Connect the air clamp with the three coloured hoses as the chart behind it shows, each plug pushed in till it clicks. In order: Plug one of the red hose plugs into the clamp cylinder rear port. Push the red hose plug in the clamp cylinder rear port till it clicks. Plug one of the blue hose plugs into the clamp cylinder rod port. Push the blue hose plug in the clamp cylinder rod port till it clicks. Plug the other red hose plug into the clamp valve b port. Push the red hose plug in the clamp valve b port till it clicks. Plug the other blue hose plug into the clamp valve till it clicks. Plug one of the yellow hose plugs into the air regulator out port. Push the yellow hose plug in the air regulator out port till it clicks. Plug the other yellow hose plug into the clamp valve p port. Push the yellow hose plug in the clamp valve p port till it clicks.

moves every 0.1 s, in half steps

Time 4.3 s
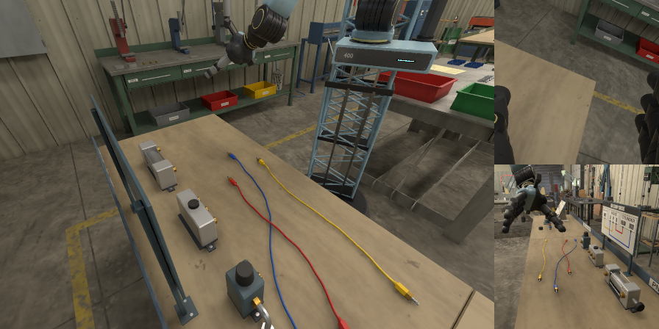C537 R472556492441553561560478577152t500408676i530590678m500590678r470590678e573420460

hold
B505500496
B517500485
B532499471
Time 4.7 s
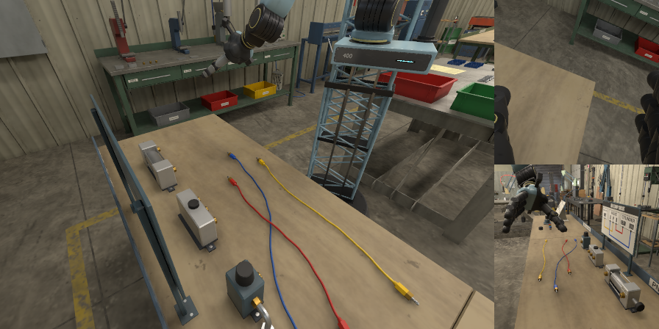C537 R469555493443553562562478575152t500408676i530590678m500590678r470590678e570420459

R495504498 B545498460
B552498454
B554498453
B551498455
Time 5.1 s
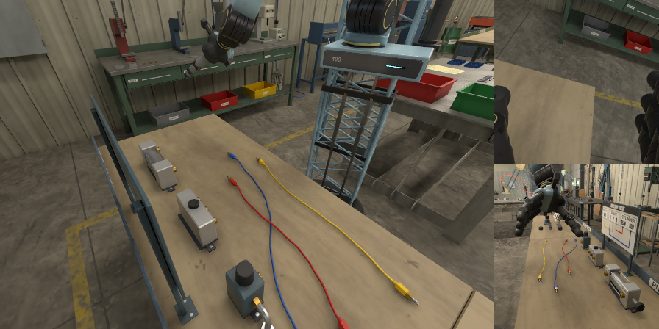C537 R453556497452553570572478566152t500408676i530590678m500590678r470590678e550420450

B543498462
B530499474
B514500489
R506496501
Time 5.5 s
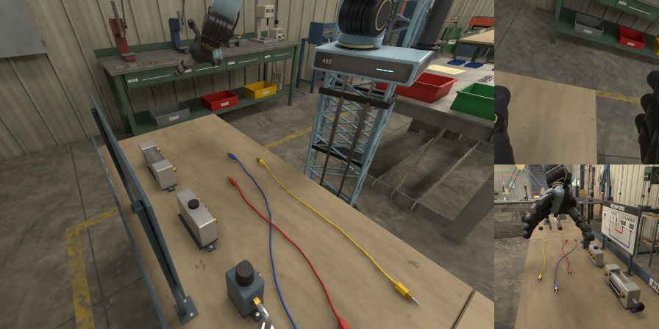C537 R445556499457553573576478561152t500408676i530590678m500590678r470590678e536420445

R504496500
hold
hold
Ri500502499r500502499
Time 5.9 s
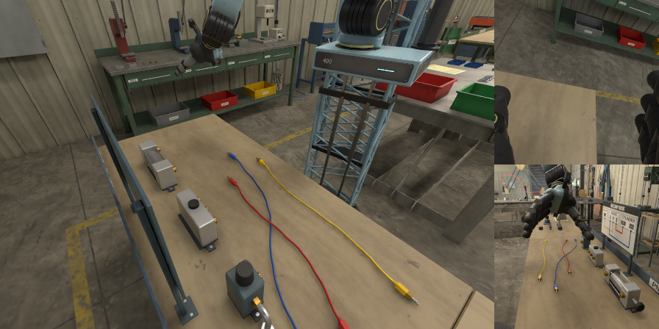C537 R445556499457553573576478561152t500408676i530590678m500590678r470590678e536420445

Ri500510495r500510495
Ri500520490r500520490
Ri500523487r500523487
Ri500524484r500524484
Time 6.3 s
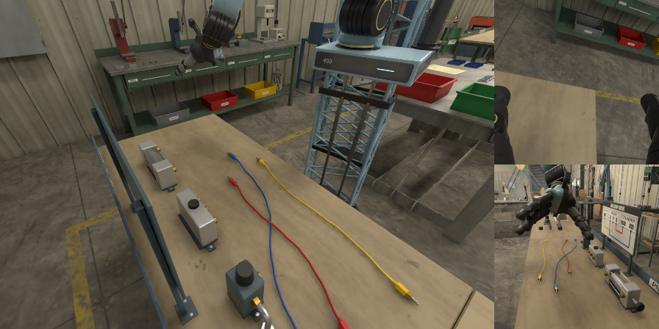C537 R446556499457553573576478561152t500407676i530612667m500590678r470612667e536420445

hold
Ri500509493r500509493
hold
hold
R512518479494498499500t500503500m500497500
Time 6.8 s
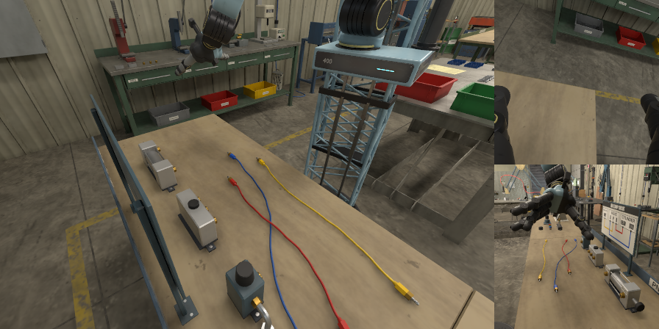C537 R446556500457553573576478561152t500407676i530623658m500590678r470623658e536420445

R521538457485498500500t500507500m500494500
R526546446475496502500t500509500m500491500
R527546444467494500500t500510500m500490500
R528542447462492501500t500510499m500490499
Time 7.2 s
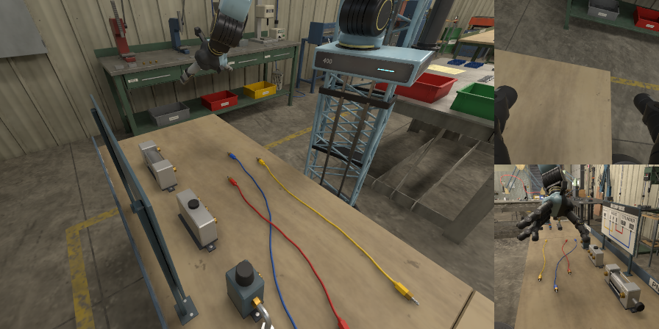C537 R451565489454564562574489566140t500417676i530623659m500580679r470623659e538419445

R527538451462492501500t500508499m500490499
R527540449462490501500t500507500m500490500
R526540446462492501500t500506500m500490500
R527538449465494500500t500507500m500489500
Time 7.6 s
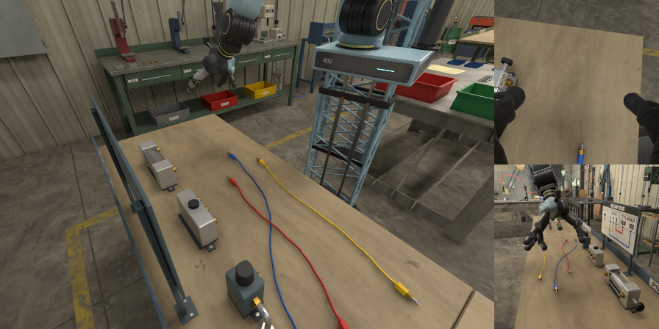C537 R456574477450577539570509571117t500426676i530623659m500567678r470623659e541416448

R527538451468494499500t500507500m500489500
R528542447470494498500t500508499m500489500
R531550435470494498500t500508499m500489500
R535556426473496497500t500509500m500489499
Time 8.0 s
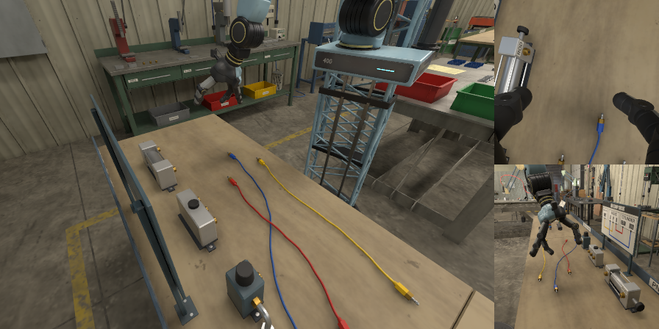C537 R463584464450584519567524570095t500435676i530623659m500553678r470623659e535416456

R538558421477498496500t500509500m500489493
R537558418485500495500t500509500m500489488
R537560418492500494500t500509500m500489485
R535558417496502494500t500509500m500490489e471546452
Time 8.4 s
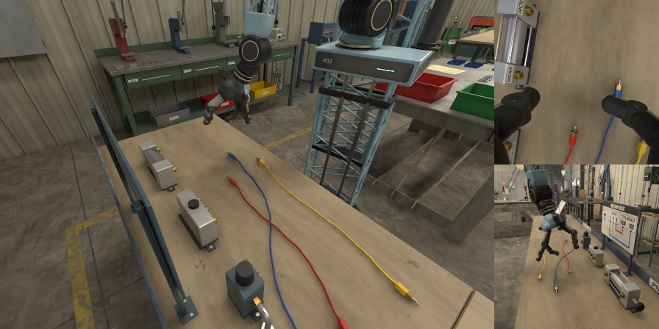C537 R471596446453588510568530567070t500445676i530623659m500537666r470623659e527423454

R535556417503504493500t500510495m500490494e481548439
R534552425510506492500t500511490m500497498e499548419
R529546436513506491500t500511485m500497499e506544419
R524540443515506491500t500510486m500497500e492544444
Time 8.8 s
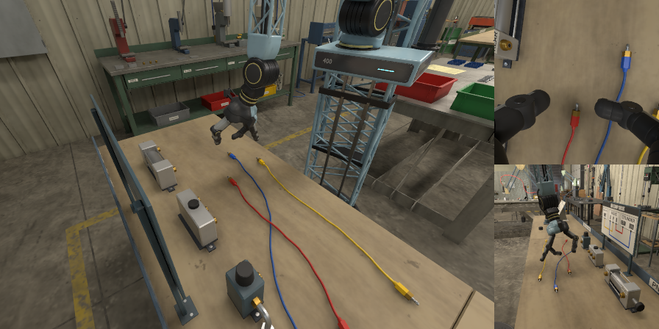C537 R478608430458589517573522565048t500459667i530623659m500530660r470623659e525433438

R522540446518508490500t500510491e468552473
R524550443525510489500t500508496e455572473
R527560435527510488500t500502502
R528568438527510488500t500501503i500499500m500488495r500499500
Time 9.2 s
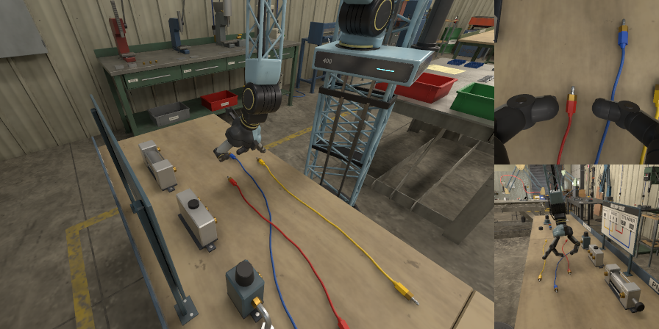C537 R483619418467588534578505562035t500469657i530623659m500527660r470623659e518448430

R522570451524508491500t500503500i500502498m500499500r500502498
R512564473516506494500t500503499i500504496m500502501r500504496
R505550489506504496500i500503497r500503497
R502528496i500505496r500505496
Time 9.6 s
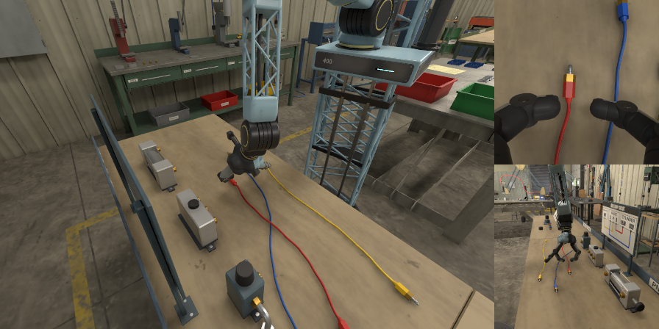C537 R487632411474584547581493558032t500471658i530621660m500525660r470621660e513466421

Ri500503497r500503497
Ri500505496r500505496
R500498500i500504496r500504496
Ri500503497r500503497
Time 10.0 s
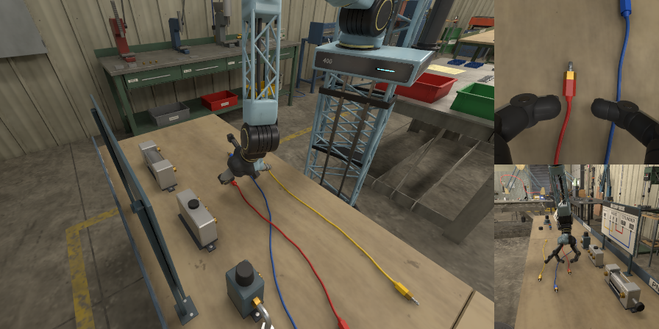C537 R487633411474585546581493558032t500471658i530624658m500526660r470624658e513467421

hold
R498508499t500504500m500497500
R497522497t500503499i500499501m500496499r500499501
R495534496t500511495i500495505m500483492r500495505
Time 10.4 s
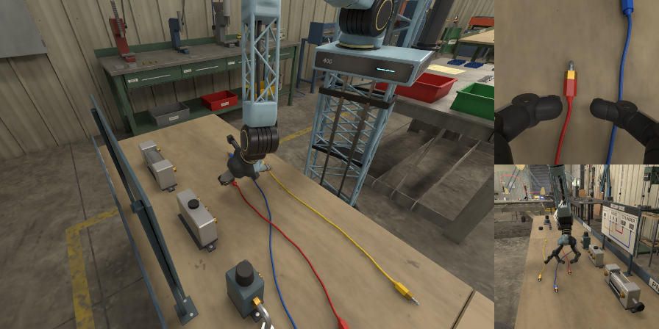C537 R487635411474585546581493558028t500473658i530625657m500524660r470625657e512469420

R495538496t500502500i500501500m500498500r500501500
R498536499t500502499i500499500m500496499r500499500
R498530499500500500500t500508497i500498502m500488495r500498502
R500526500t500500501i500502498m500500502r500502498
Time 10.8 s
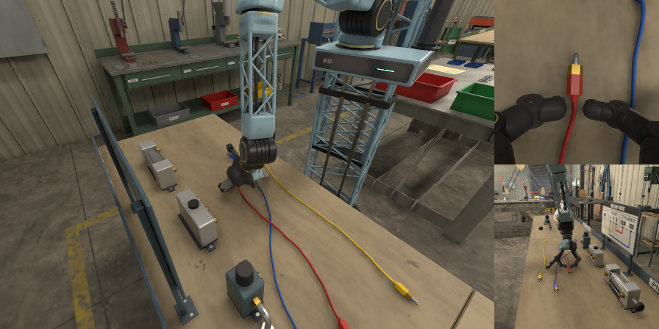C537 R486643410474585547581493558012t500479656i530620661m500514656r470620661e511476418

R500520500t500502502m500500504
R500514500t500502503m500501505r500504496
Rt500504502i500503497m500497502
Rt500504501m500495500
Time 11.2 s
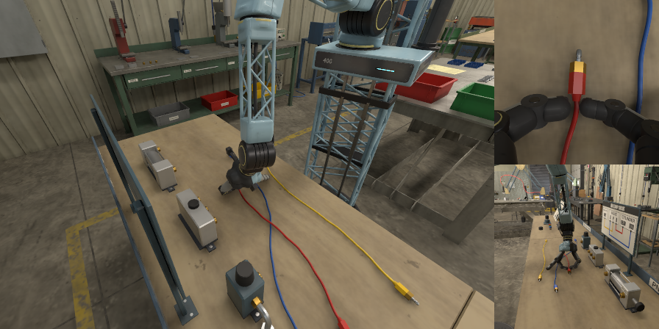C537 R486645410475585547581492558007t500482657i530622660m500512660r470624658e510478417

Rt500504501m500495500
Rt500503501m500495500
Rt500503501m500495500
Rt500504501m500499500
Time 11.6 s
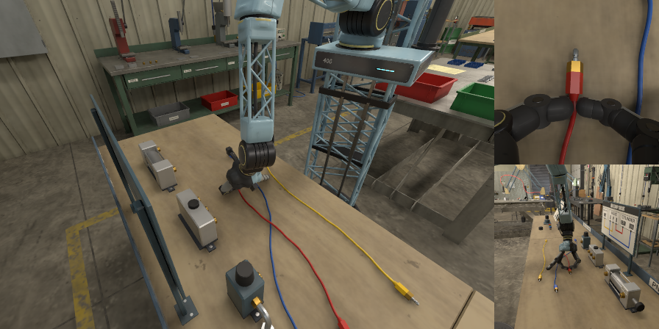C537 R486645410475585546581492558002t500484657i530621661m500509661r470623658e510478417

Rt500509496i500502498m500484490r500499500
Rt500518488i500499501m500470476r500496503
Rt500525482i500495504m500461464r500492506
Ri500493505r500490508
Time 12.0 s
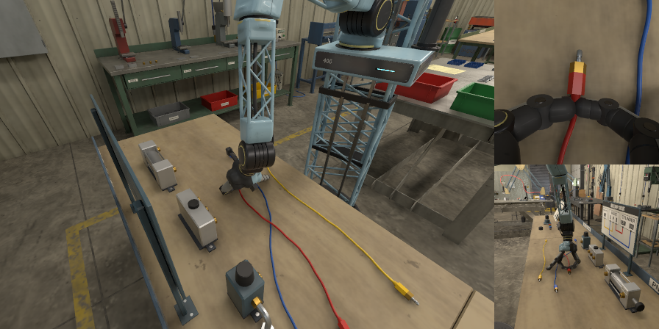C537 R486645410475585547581491558000t500487656i530619662m500507660r470622659e510478418

Ri500492506m500463466r500489509
R499504502t500524482i500492505r500490508
R497500501t500525481i500492505m500461465r500490508
R497494501i500494504r500490508
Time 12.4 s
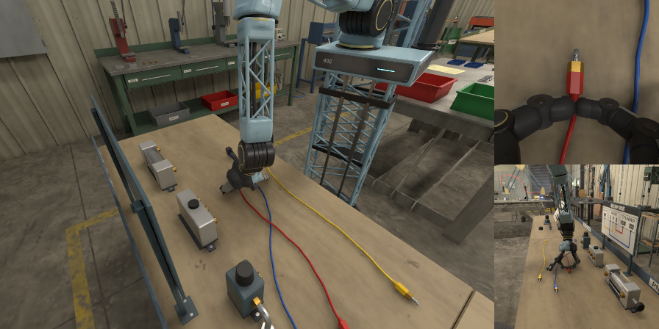C537 R486645410477585547581490558000t500487658i530608670m500507660r470618663e510478418

R497486501i500493504
R499480502m500461464
R499474502i500497502r500495503
R500476500i500497501
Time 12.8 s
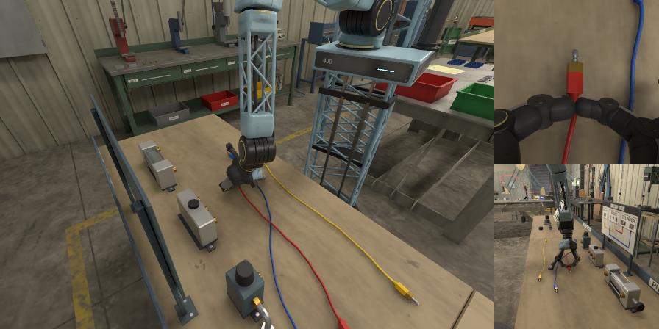C537 R486641410475585547581492558000t500487658i530601674m500507661r470607671e511474419

R500486500t500523483i500497501m500464469r500500499
R500496500t500521486i500494503m500467474r500499500
Rt500518489i500491504m500471479
Rt500515491m500476483
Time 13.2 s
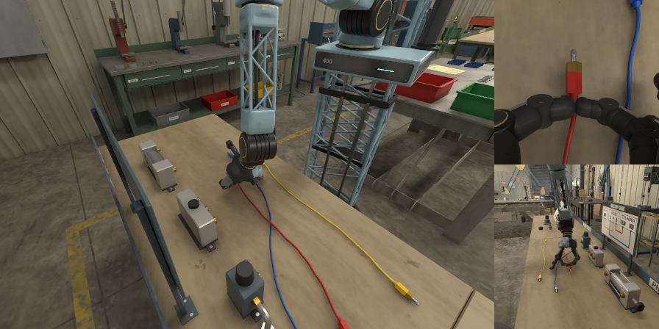C537 R486639410474585547581493558000t500486659i530595677m500507661r470598676e511472419

Rt500514491i500497501m500478485r500507496
Rr500509495
Rr500509495
R500498500i500502499
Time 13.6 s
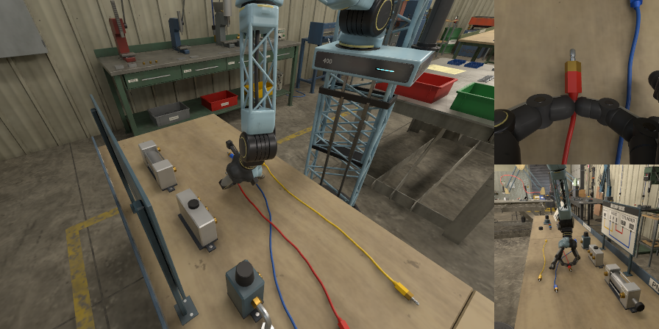C537 R486639410474585547581493558000t500486659i530592678m500507662r470604673e511472419

R498478504496494500500r500503498
R494456508490484498500i500502499r500503498
R490448513481476498500
R486458518477474498500t500516490m500475483
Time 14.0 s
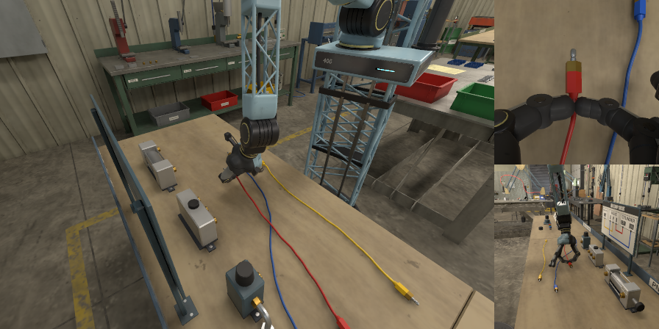C537 R484632411470588537575497567000t500486659i530594677m500507662r470605672e513462424

R485470519478472501500t500518488m500472479
R483478519479472504500t500516489i500499500m500475482r500502499e524448515
R486484518480474504500t500515490m500476483e518462513
R487488518483476503500t500518488i500501500m500472479e490476537
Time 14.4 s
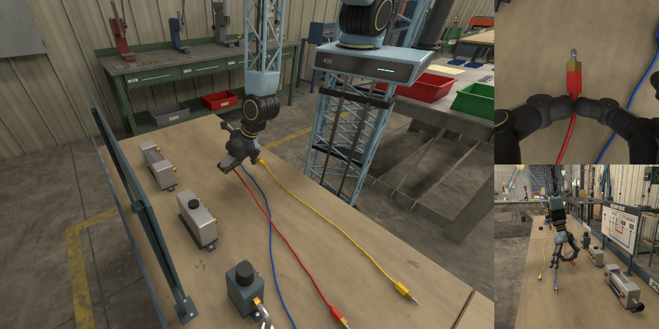C537 R481627414463592516559510580000t500486659i530593677m500507662r470606672e517450428

R487492520486476502500t500519487i500501500m500471478e466488561
R482492520487476505500t500516489i500499500m500475482e456494574
R480494520488474508500t500518488i500499500m500472479
R478494519490470508500t500521485m500468474
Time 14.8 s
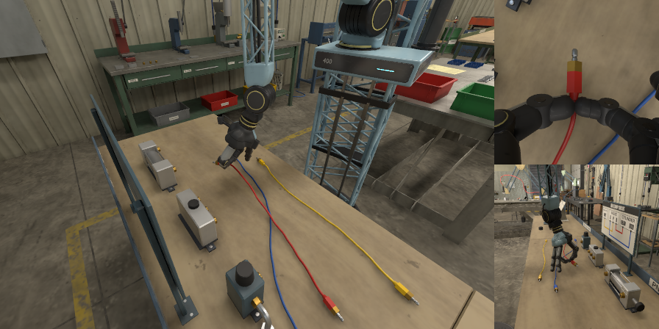C537 R477625418458591500543520588000t500486659i530593677m500507662r470607671e509449443

R473496525491466509500t500523483i500501499m500465470r500501499
R469496530493464510500t500525481m500463466
R468496532497464512500t500527478m500460462r500500499
R465496530503464512500i500501500r500497502
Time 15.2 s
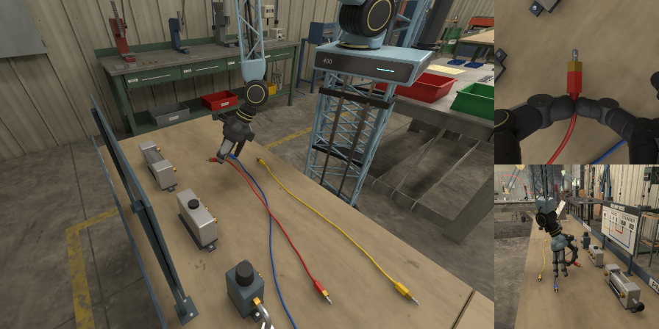C537 R471624424454587485518525595000t500487659i530594676m500507661r470607671e500450459

R465500530508464510500r500495503
R465502530509464509500r500494503
R464504532511466509500r500498501
R465504530514466508500r500498501
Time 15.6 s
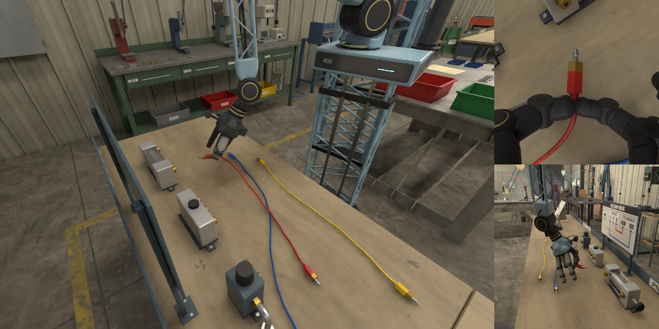C537 R464624431452585479490519598000t500487659i530594676m500507661r470601674e498451467

R465504528515466507500r500497501
R466506526513466506500r500497501
R463510525513466506500r500497501
R456516515511466505500r500496501
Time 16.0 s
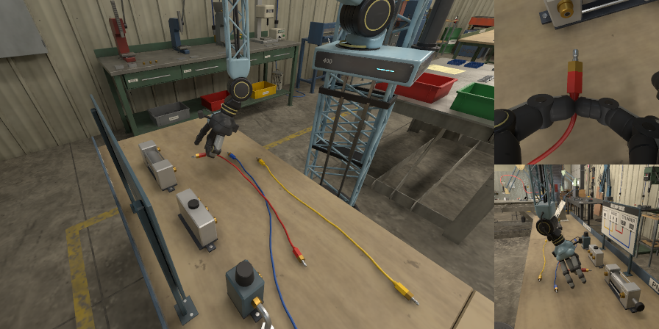C537 R456626436454585476465507593000t500487659i530594676m500507661r470598675e496453471

R452520500508468506500
R450520493506474505500r500498501
R455520484505480504500
R464514482503488503500
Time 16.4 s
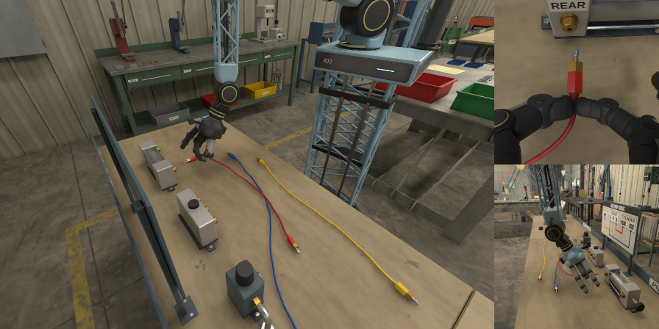C537 R446630435456585471446501584000t500487659i530594676m500507661r470595676e492458474

R483508488t500526480m500461464
R497500497499500502500t500524482i500499501m500464468r500498501
R502498501t500521485i500495502m500467474r500495502
Rt500518487i500493503m500471478r500493503
